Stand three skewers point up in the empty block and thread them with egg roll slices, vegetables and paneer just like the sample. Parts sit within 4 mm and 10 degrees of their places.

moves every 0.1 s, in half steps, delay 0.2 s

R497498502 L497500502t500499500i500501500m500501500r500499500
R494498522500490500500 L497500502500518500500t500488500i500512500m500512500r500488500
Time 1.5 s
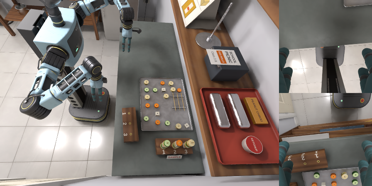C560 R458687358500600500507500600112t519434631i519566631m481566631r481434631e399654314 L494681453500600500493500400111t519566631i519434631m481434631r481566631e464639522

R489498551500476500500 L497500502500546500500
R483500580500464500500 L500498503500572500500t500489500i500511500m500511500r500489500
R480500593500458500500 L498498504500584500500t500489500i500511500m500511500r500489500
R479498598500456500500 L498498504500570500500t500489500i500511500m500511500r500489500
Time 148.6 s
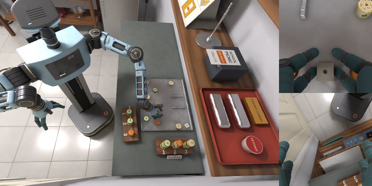C560 R401686316500600500541500591112t519434631i519566631m481566631r481434631e327639298 L558746348564576502503500400018t519517631i519482631m481479632r481521632e509667412

L498494501i500502499
L498468501
L498436501
L498400501498498501500
L498376504
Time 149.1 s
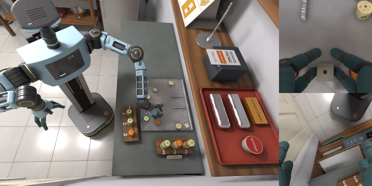C560 R401686315500600500541500591112t519434631i519566631m481566631r481434631e327639298 L558744347564576502503500400013t519515631i519486630m481480631r481520631e509666412

L497362502500496500500
L490360503
L470366500502494499500
L444380499500494500500
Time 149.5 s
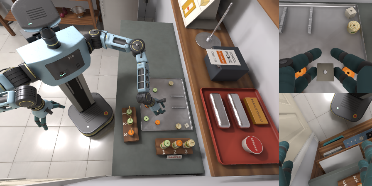C560 R401686316500600500541500591112t519434631i519566631m481566631r481434631e327639298 L558724347564577502504500400013t519515631i519486630m481480631r481520631e511657417

L410410498500494500500e491452494
L385440497500494500500
L366468496503494500500
L360482493503494500500
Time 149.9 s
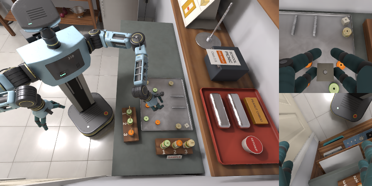C560 R401686316500600500541500591112t519434631i519566631m481566631r481434631e327639298 L548705347564577503506499400013t519515631i519486630m481480631r481520631e511648420

L357492493501494502500
L357496493500494500500
L356500496501494502500
L358500495501494502500e466484433
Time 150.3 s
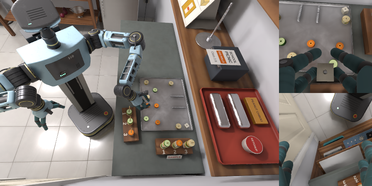C560 R401686315500600500541500591112t519434631i519566631m481566631r481434631e327639298 L525702346564576506509499400013t519515631i519486630m481480631r481520631e509644416

L368502497501494502500e456466433
L385500497e450454437
L423500501e460464457
L461500502
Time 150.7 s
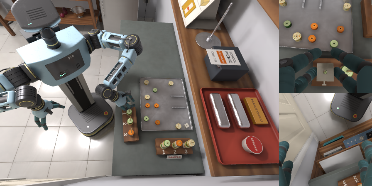C560 R401686315500600500541500591112t519434631i519566631m481566631r481434631e327639298 L502702344564576508512500401013t519515631i519486630m481480631r481520631e504641406

hold
hold
hold
hold
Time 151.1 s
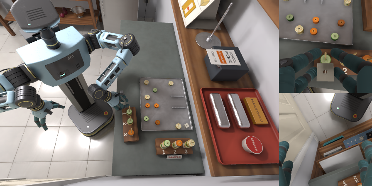C560 R401686315500600500541500591112t519434631i519566631m481566631r481434631e327639298 L495702344564576508513500401013t519515631i519486630m481480631r481520631e499637401

hold
L532500506
L560500510500502500500
L568500511
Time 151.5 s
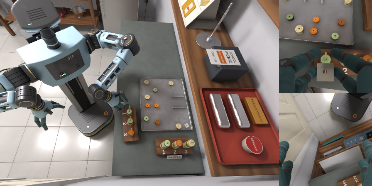C560 R401686315500600500541500591112t519434631i519566631m481566631r481434631e327639298 L495702344564577508513500401013t519515631i519486630m481480631r481520631e499637401

L552502509
L528506507
L508512504
L498524501
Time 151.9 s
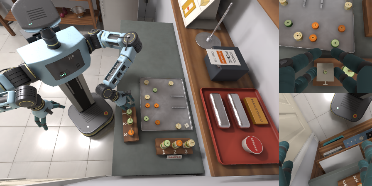C560 R401686316500600500541500591112t519434631i519566631m481566631r481434631e327639298 L505702345564577508512500401013t519515631i519486630m481480631r481520631e502637406

L496538501
L497562502
L498586504
L498604504500502500500
